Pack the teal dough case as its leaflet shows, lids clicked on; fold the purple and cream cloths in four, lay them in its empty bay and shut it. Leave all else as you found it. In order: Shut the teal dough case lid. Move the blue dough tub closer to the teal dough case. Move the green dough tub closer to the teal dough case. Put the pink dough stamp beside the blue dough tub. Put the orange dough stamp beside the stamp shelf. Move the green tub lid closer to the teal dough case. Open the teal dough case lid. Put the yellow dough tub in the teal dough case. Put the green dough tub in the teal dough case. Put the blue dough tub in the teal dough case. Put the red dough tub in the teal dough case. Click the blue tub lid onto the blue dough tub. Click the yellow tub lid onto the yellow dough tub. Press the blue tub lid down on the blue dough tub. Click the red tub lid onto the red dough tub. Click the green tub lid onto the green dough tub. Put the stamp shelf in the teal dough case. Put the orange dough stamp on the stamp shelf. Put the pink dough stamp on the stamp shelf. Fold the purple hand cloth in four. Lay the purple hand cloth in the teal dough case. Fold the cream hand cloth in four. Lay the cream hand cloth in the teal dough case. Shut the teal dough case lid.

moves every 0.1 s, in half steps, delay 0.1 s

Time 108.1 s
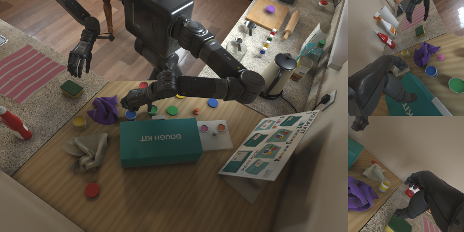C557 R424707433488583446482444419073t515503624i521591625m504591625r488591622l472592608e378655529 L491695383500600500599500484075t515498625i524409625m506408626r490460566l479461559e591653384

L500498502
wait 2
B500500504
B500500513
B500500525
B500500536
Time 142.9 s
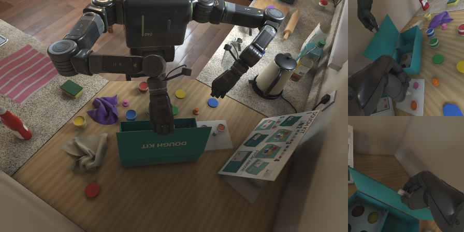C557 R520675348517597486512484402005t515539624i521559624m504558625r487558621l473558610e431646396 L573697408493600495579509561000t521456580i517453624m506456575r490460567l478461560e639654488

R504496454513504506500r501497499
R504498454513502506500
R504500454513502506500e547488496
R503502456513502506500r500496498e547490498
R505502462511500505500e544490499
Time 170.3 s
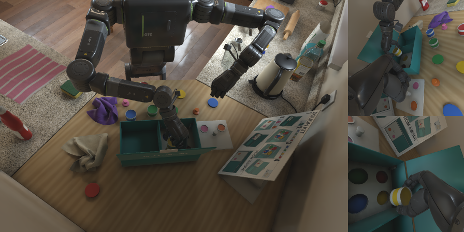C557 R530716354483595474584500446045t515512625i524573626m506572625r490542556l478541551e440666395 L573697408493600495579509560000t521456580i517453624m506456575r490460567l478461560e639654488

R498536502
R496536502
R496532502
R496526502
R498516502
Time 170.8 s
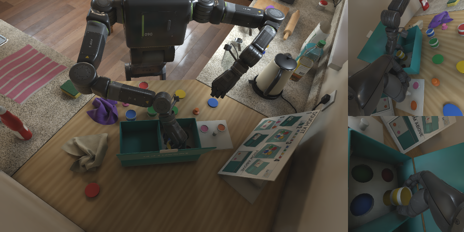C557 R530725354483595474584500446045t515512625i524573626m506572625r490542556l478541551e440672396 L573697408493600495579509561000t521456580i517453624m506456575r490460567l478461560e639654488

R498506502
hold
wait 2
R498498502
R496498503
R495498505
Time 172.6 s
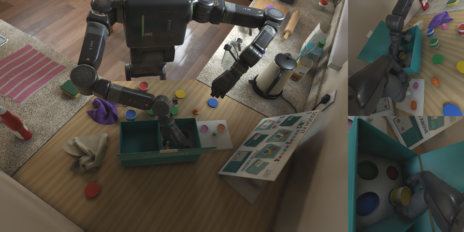C557 R529731354483595474584500446045t515512625i524573626m506572625r490542556l478541551e440675396 L573697408493600495579509561000t521456580i517453624m506456575r490460567l478461560e639654488

R498508502
R498508502
R498510502
R498510502
R496508502
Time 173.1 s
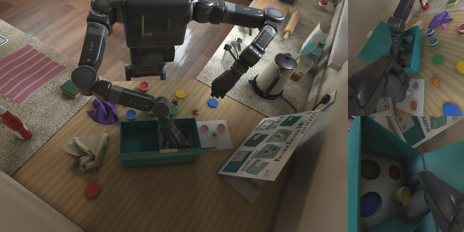C557 R529734354483595474584500446045t515512625i524573626m506572625r490542556l478541551e440676397 L573697408493600495579509561000t521456580i517453624m506456575r490460567l478461560e639654488

R496506502
R498504502
hold
hold
R496500503t501507499i500497499m500496499
R493498505t501500500i500501500m500499500
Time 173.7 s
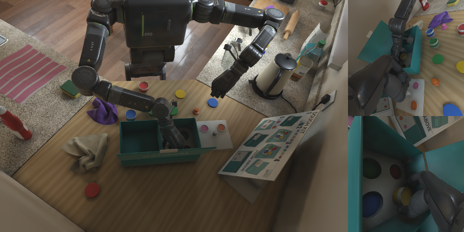C557 R529735354483595474584500446045t514512625i524572626m506572625r490542556l478541551e440677397 L573697408493600495579509561000t521456580i517453624m506456575r490460567l478461560e639654488

Rt500499500m500501500
Rt500498500i500501500m500501500
Rt500498500i500501500m500502500
Rt500497500i500502500m500502500
Rt500496500i500509500m500509500r500499502l500499502
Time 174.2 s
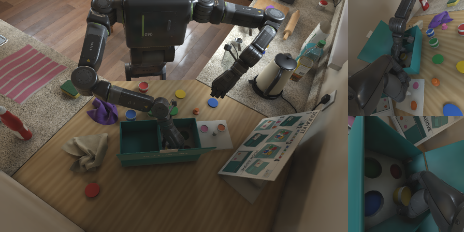C557 R529735355483595474584500446051t515510624i524576626m506575626r490542556l478541551e440677397 L573697408493600495579509561000t521456580i517453624m506456575r490460567l478461560e639654488

Rt500499500i500509500m501510499r500498506l501498505
Rt500502500i500505500m501507499
Rm500501500
Ri500499500r500500502l500500502
Rr500500502
Rm500499500r500500502l500500502
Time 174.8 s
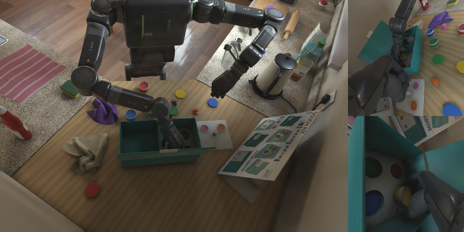C557 R529735355483595474584500446058t515510624i524583626m506584625r490540563l478539557e440677397 L573697408493600495579509561000t521456580i517453624m506456575r490460567l478461560e639654488

R498494502r500500502
R498490502r500500502l501500502
R496482502
R496474502e499478494
R498468502e499478494
R500468502
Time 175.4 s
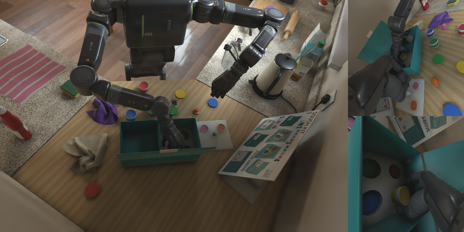C557 R528732355483595474584500446058t515510624i524583626m506583625r490540566l479539560e439675397 L573697408493600495579509561000t521456580i517453624m506456575r490460567l478461560e639654488

R498462502
R498448502
R498432502
R498426502
R490430515504500498500t500499500i500501500m500501500
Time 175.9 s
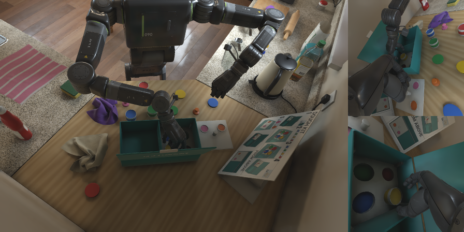C557 R529722355483595474584500446058t515510624i524583626m506583625r490540566l479539560e439670395 L573697408493600495579509561000t521456580i517453624m506456575r490460567l478461560e639654488

R479442538511498493500
R468458563517496490500t500497500i500503500m500503500e449480506
R458476578522496487500i500502500
R455484585524496487500t500497500i500503500m500503500
R455490589526494485500
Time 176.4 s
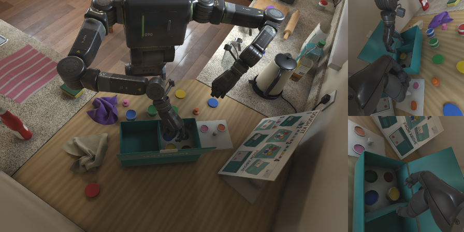C557 R524710364489598482585500448062t515508624i524586626m506585625r490540566l479539560e430665396 L573697408493600495579509561000t521456580i517453624m506456575r490460567l478461560e639654488

R455490589526494485500t500497500i500503500m500503500
R455492589526494485500
R455492589526496487500t500496500i500503500m500504500
R457496587528496487500e438506531
R460508582524496487500i500503500e442508533
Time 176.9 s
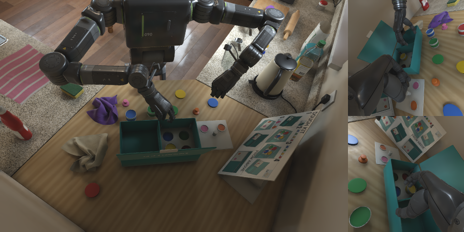C557 R514708386501600502587500451070t515505625i524589626m506589625r490540566l479539560e414668402 L573697408493600495579509561000t521456580i517453624m506456575r490460567l478461560e639654488

R465526572519496490500m500501500
R473546559511496493500
R481558544506498497500
R486566533
R489568525
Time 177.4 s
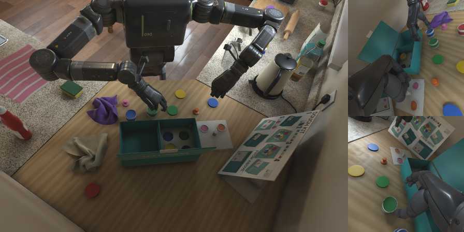C557 R508716402508598515589500454074t515503624i524592626m506591625r490540566l479539560e403672409 L573697408493600495579509561000t521456580i517453624m506456575r490460567l478461560e639654488

R491566521t501501500m500499500
R492558517t501506500i500498500m500497500r500500499l500500499
R495548511t500502500i500497500m500498500r500500501l500501500
R495542505t500504500i500499500m500498500r501500500
R498534502t500499500i500499500r500500501
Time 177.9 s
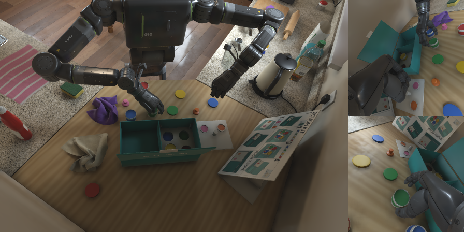C557 R506730407508598516589500454069t515506625i524590626m506589625r490540565l479539559e401680413 L573697408493600495579509561000t521456580i517453624m506456575r490460567l478461560e639654488

R498526500t500502500m500499500
R500516500t500499500i500498500l500499500
hold
hold
hold
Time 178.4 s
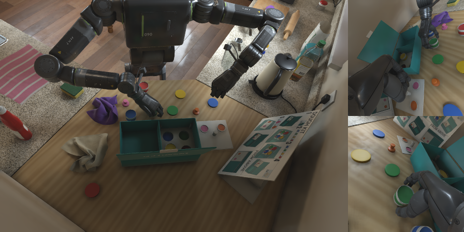C557 R506736407508598516589500454067t515506625i524588626m506588625r490540566l479539560e401683414 L573697408493600495579509561000t521456580i517453624m506456575r490460567l478461560e639654488

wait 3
R498498500
hold
hold
Rt500504500i500496500m500495500
hold
Rt500504500m500495500
Rt500504500i500496500m500495500
Rt500504500i500496500m500495500
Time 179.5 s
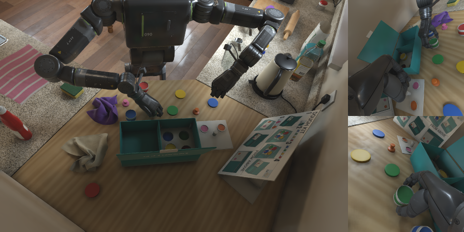C557 R506736407508598516589500454060t515509625i524585626m506584625r490540566l478539560e401683414 L573697408493600495579509561000t521456580i517453624m506456575r490460567l478461560e639654488

Rt500504500i500496500m500495500
Rt500504500i500495500m500495500
Rt500504500i500495500m500495500
Rt500504500i500495500m500495500
Rt500499500i500494500m500500499
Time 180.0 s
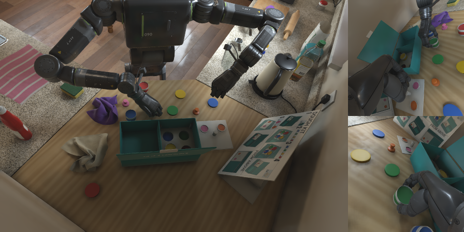C557 R506736407508598516589500454048t515514625i524578626m506577626r490540566l478539560e401683414 L573697408493600495579509561000t521456580i517453624m506456575r490460567l478461560e639654488

Rt500502499i500498499m500498499
Rt500508499i500498499m500497499r500500498l501501499
Rt501513498i499496499m500494499r500500497l501500497
Rt501513499r500500497l501500497
Ri499494500m500493499r500500497l501500497
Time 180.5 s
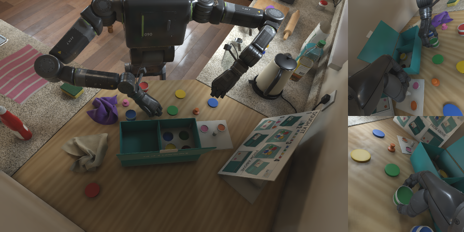C557 R506736407508598516589500454046t515515624i524576625m506575625r490540565l479539558e401683414 L573697408493600495579509561000t521456580i517453624m506456575r490460567l478461560e639654488

Rt500512499r500500497l501500497
Rr500500497
Rr500500497l500500498
hold
R500496500r500501497l500501498
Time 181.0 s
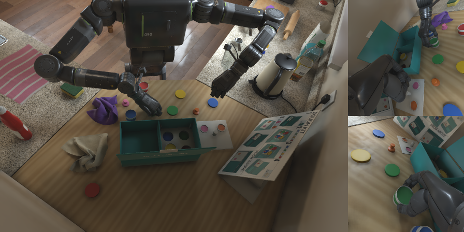C557 R506736407508598516589500454045t515515624i524575626m506575625r490540560l479539554e401683414 L573697408493600495579509561000t521456580i517453624m506456575r490460567l478461560e639654488

R500486500
R500472500
R500454502m500494498r500501499l500501499
R500440500e501468488
R507424495e506458481
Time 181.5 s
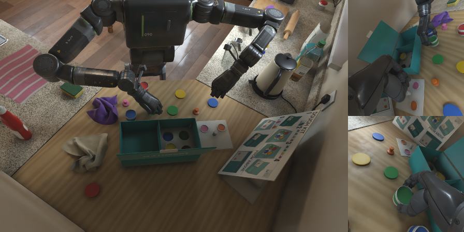C557 R506731407508598516589500454045t515515624i524575626m506575625r490541557l479541552e401681413 L573697408493600495579509561000t521456580i517453624m506456575r490460567l478461560e639654488

R514410488r499501499l500501499
R520402484
R527400479
R540412471500504500500
R555430458500508500500
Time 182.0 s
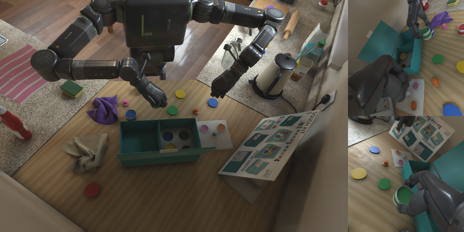C557 R510710403508598516589500454045t515515624i524575626m506575625r490542556l478542551e405671408 L573697408493600495579509561000t521456580i517453624m506456575r490460567l478461560e639654488

R569456446500512500500
R578478439500514500500
R580492437500516500500
R580496437498516500500e588490470
R580498437498516500500
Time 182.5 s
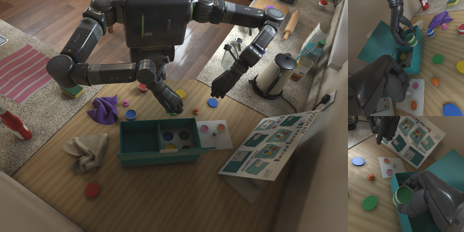C557 R528702390509598515583501445045t515515624i524575626m506575625r490542556l478542551e422667399 L573697407493600495579509561000t521456580i517453624m506456575r490460567l478461560e639654488

R578500439498516500500
R569512446498516500500
R556526454498514500500
R534546472
R511556489
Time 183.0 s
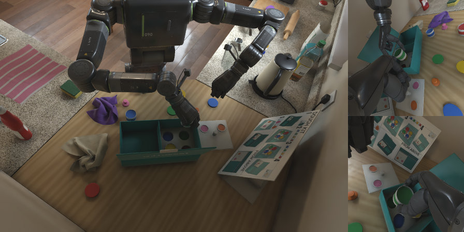C557 R545705376510598514576501435045t515515624i524575626m506575625r490542556l478542551e441667395 L574697408493600495579509561000t521456580i517453624m506456575r490460567l478461560e639654488

R498554500
R496544502
R498538502
R498538502
R498538502e500516504
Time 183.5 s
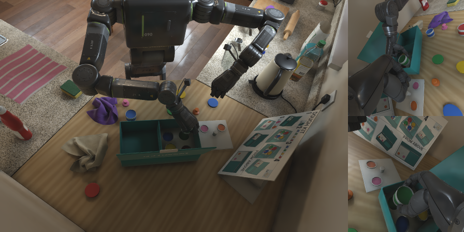C557 R546717376511599513576500435045t515515624i524575626m506575625r490542556l478542551e443673396 L573697408493600495579509560000t521456580i517453624m506456575r490460567l478461560e639654488

R498538502e500514504
R498536502
R496536502
R496530502
R498520502
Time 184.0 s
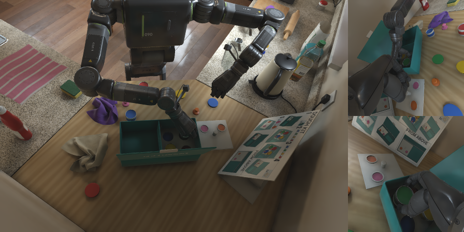C557 R546727376511599513576500435045t515515624i524575626m506575625r490542556l478542551e443677397 L573697408493600495579509561000t521456580i517453624m506456575r490460567l478461560e639654488

R498510502
hold
R498498502
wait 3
R498500502
R498504502
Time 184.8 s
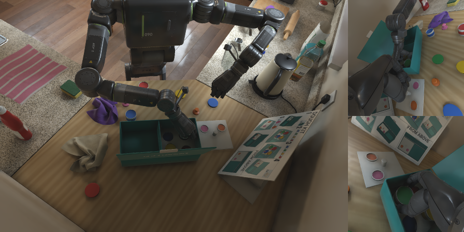C557 R546729376511599513576500435045t515515624i524575626m506575625r490542556l478542551e443679397 L573697408493600495579509561000t521456580i517453624m506456575r490460567l478461560e639654488

R498508502
R498508502
R498508502
R498508502
R498508502
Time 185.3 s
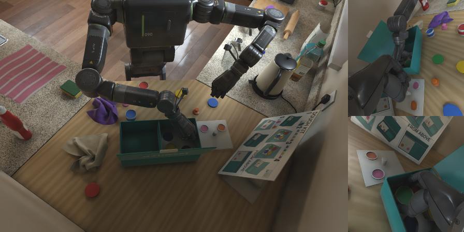C557 R546731376511599513576500435045t515515624i524575626m506575625r490542556l478542551e443680398 L573697408493600495579509561000t521456580i517453624m506456575r490460567l478461560e639654488

R498508502
R498508502
R498508502
R498506502
R498506502
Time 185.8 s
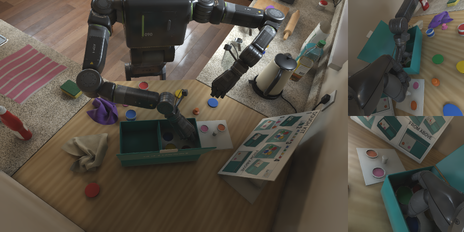C557 R546734376511599513576500435045t515515624i524575626m506575625r490542556l478542551e443682398 L573697408493600495579509561000t521456580i517453624m506456575r490460567l478461560e639654488

hold
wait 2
R496498502t500506499i500497499m500497499
Rt500499500i500499500m500499500
Ri500501500m500501500
Rt500499500i500502500m500502500
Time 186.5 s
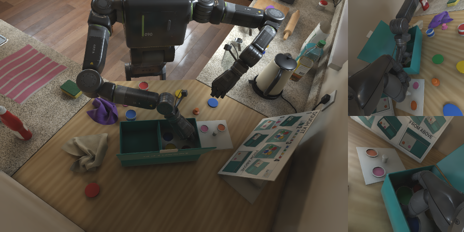C557 R546735376511599513576500435047t515513624i524575626m506575625r490542556l478542551e443682398 L573697408493600495579509561000t521456580i517453624m506456575r490460567l478461560e639654488

Rt500499500i500503500m500503500
Rt500498500i500503500m500503500
Rt500497500i500506500m500505500r500499504l500499503
Rt500499500i500504500
Rr501498504l501498506
Rt500501500r500499505l500499503
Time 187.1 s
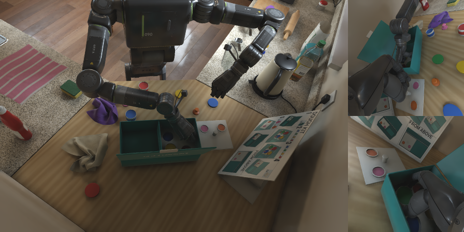C557 R545735376511599513576500435056t515511624i524582626m506582625r490541560l478541554e443682398 L573697408493600495579509561000t521456580i517453624m506456575r490460567l478461560e639654488

Rl500500503
Rr500501503l500500502
Rr500500502
R498494502r500500502
R498488502l501500501
R498480502
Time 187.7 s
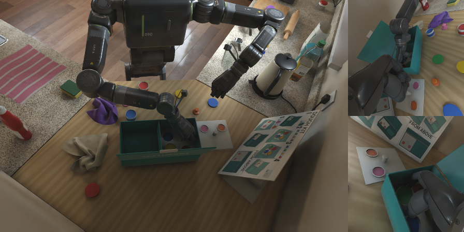C557 R545735376511599513576500435056t515512624i524582626m506582625r490540565l478540558e443682398 L573697408493600495579509561000t521456580i517453624m506456575r490460567l478461560e639654488

R498474502l500499501
R498470502l500499501
R498468502
R498458502
R498444502e499466490
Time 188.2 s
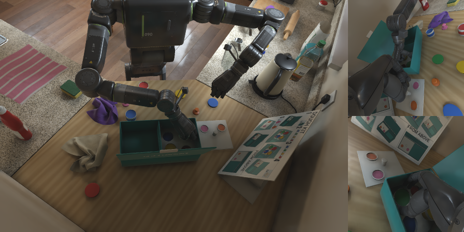C557 R546729376511599513576500435056t515512624i524582626m506582625r490540566l479539560e443680398 L573697408493600495579509561000t521456580i517453624m506456575r490460567l478461560e639654488

R496430502
R496424502
R482426500500502500500t500499500m500501500
R458434497498506502500
R430448496496512503500t500498500i500502500m500502500
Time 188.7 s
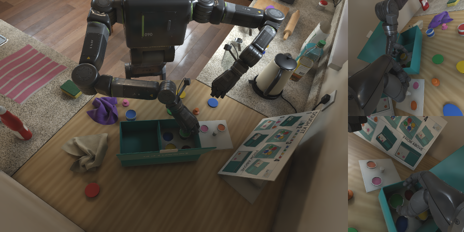C557 R545714376511599513576500435056t515511624i524582626m506582625r490540566l479539560e442672395 L573697408493600495579509561000t521456580i517453624m506456575r490460567l478461560e639654488

R410464493493514507500
R400474492493516507500t500497500i500503500m500503500e426476511
R400478492495516507500t500498500m500502500e424474515
R400480492495516507500t500497500i500503500m500503500
R400480492495516507500
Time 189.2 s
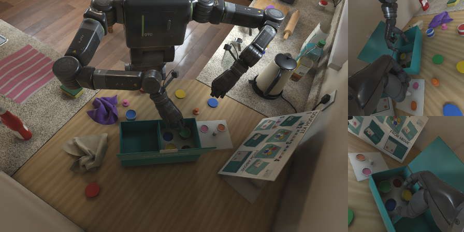C557 R525706374508599507568500427062t515509624i524585626m506585625r490540566l479539560e426666397 L573697408493600495579509560000t521456580i517453624m506456575r490460567l478461560e639654488

R400480490495516507500t500497500i500502500m500502500
R398480490493516507500t500498500
R399482486493516507500t500498500i500502500m500502500
R400484480495516507500m500502500
R402486474497514506500t500498500i500502500m500502500e437484539
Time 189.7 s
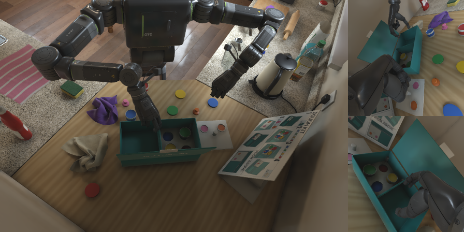C557 R502702371503600501557500418068t515505624i524588626m506588625r490540566l479539560e408662404 L573697408493600495579509561000t521456580i517453624m506456575r490460567l478461560e639654488

R403488466498512504500e436484543
R404492460498510502500m500501500
R407496452500510500500
R410498449500510500500t500499500i500501500m500501500
R412498447500510500500
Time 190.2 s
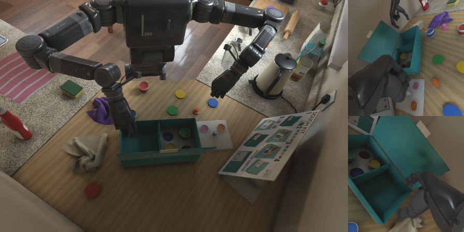C557 R479700362500600499549499413071t515504625i524590626m506590625r490540566l479539560e394660414 L573697408493600495579509561000t521456580i517453624m506456575r490460567l478461560e639654488

R411498449500508500500t500499500i500501500m500501500
R411498449500508500500
R411498449500510500500t500499500i500501500m500501500
R413498449500510500500
R421498452500510500500
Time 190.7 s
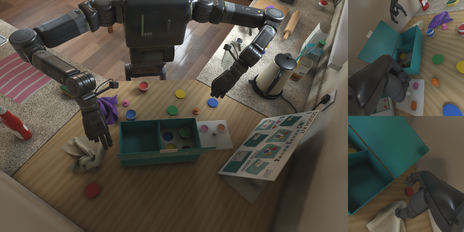C557 R459700349501600500543500410073t515503625i524591626m506591625r490540566l479539560e387660421 L573697408493600495579509561000t521456580i517453624m506456575r490460567l478461560e639654488

R436498462e488492513
R458498477498504500500
R479498489
hold
hold
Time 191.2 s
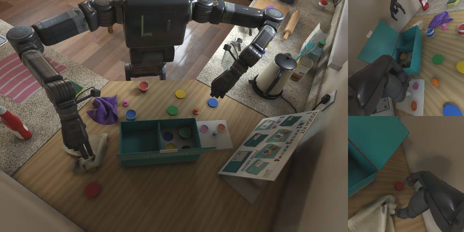C557 R445700341501600500538499408074t515502625i524591626m506591625r490540566l479539560e385659424 L573697407493600495579509561000t521456580i517453624m506456575r490460567l478461560e639654488

hold
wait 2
R502498504
hold
R502498502
hold
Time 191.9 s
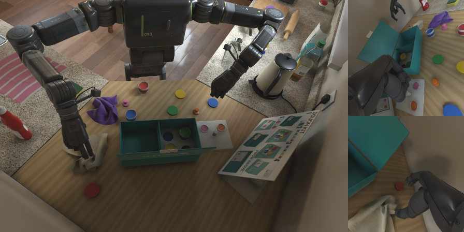C557 R446700341501600499538499407074t515502625i524591626m506591625r490540566l479539560e385659424 L573697408493600495579509561000t521456580i517453624m506456575r490460567l478461560e639654488

hold
Lt500500502i499496501
Lt499502517i498482504m500499511
Lt497519538i501461504m499489532
Lt495546540i504452501m499461546
Lt495550525i504463498m501441537l501500500
Lt497535506i505480497m502450517
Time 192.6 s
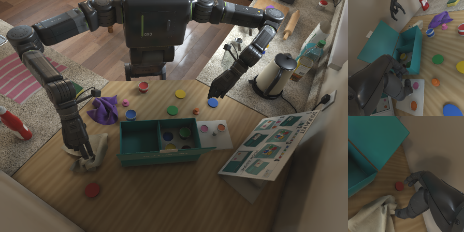C557 R446700341501600499538499407074t515502625i524591626m506591625r490540566l479539560e385659423 L573697408493600495579509561027t518474618i518420629m505444609r490460567l478461560e639654488

Lt499517498i504488497m501478502
Lm500492499
hold
hold
L482500502500502500500i500501500m500500499
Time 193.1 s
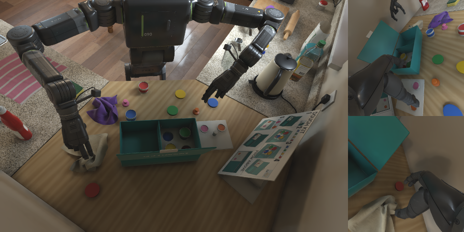C557 R446700341501600499538499407074t515502625i524591626m506591625r490540566l479539560e385659423 L573697408493600495579509561096t515512623i523395625m506395626r490460566l479461560e639654488

L462504499502502500500t500493502i500505501m500505500r500499499l500500499
L432508496504502500500t500496501i500502500m500502500
L414512492506502501500t500496501i500499499
L402512492506504501500t500494501m500502500
L400512492506504501500t500498500i501495499l501500501
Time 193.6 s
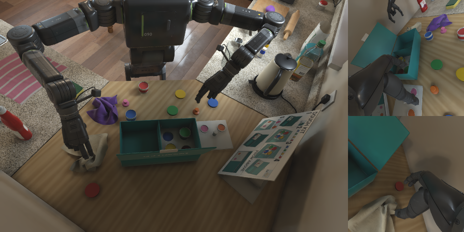C557 R446700341501600499538499407074t515502625i524591626m506591625r490540566l479539560e385659423 L563699407492600497580508560092t515507624i523403627m506397625r490459566l478461559e637655480

L402512492506504501500i501498499m500504500
L402512494506502501500t499500500i501498499m500504500
L404514494506502503500i500499499e456498414
L402514494506502503500t500498500i500497498m500502500
L402512492506504503500i500496498
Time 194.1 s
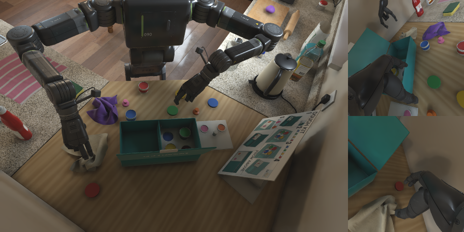C557 R446700341501600499538499407074t515502625i524591626m506591625r490540566l479539560e385659423 L539702405492600503581505558086t515504625i524404627m506402625r490459566l479461560e629655459

L402512494506504501500t500501500i500492498
L404512494506504501500t500497501i500495499m500503500l500500499
L404512494t500499499i500495498m500502500l500500499e430506427
L404512494504502502500t500498499i500504499m500502500l500499500e424502430
L404512494506502503500t500499499i500507499m500502500l500500501
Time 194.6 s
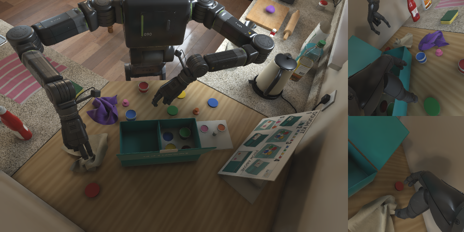C557 R445700341501600500538499407074t515502625i524591626m506591625r490540566l479539560e385659423 L516706403492599509583502556084t515501625i523400626m506405625r490459566l479461559e614656439

L406516495506504503500t500498500i500504500
L408518493506504501500i501500500m500501500
L416528492504502500500t500493501i500502501m500503500l500500499
L425538491504502500500t500499500i500502500m500501500
L442550493t500498500i500501500m500501500
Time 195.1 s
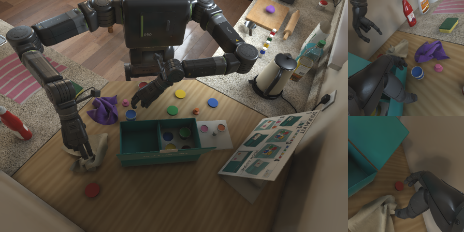C557 R445700341501600500538499407074t515502625i524591626m506591625r490540566l479539560e385659423 L493710401491599514584500554077t515498625i524405626m506407625r490459566l478461560e595659426

L457556493t500494500i500502500m500503500r500500499l501500499
L466562494t500501500i500501500m500499500r500500501l501500500e461532489
L473562493t500502500m501500500
L481558494i500501500l500500501
L486552496t500499500m500502500
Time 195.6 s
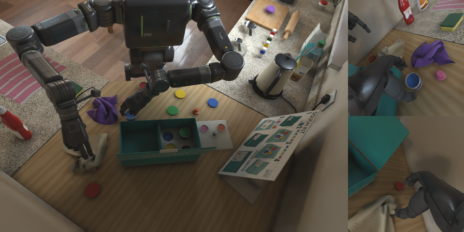C557 R446700341501600499538499407074t515502625i524591626m506591625r490540566l479539560e385659423 L482724399491599515585500553073t515496625i524408626m506408625r490459566l479461559e584667422

L494544499t500499500i500499500m500501500
L498538502t500494500i500502500m500503500r500500498l500500498
L502528502t500498500i500503500m500502500r500501500l501500500
L502520502t500498500i500501500m500502500r500501500
L502510502t500501500i500500499r500500501l500500501
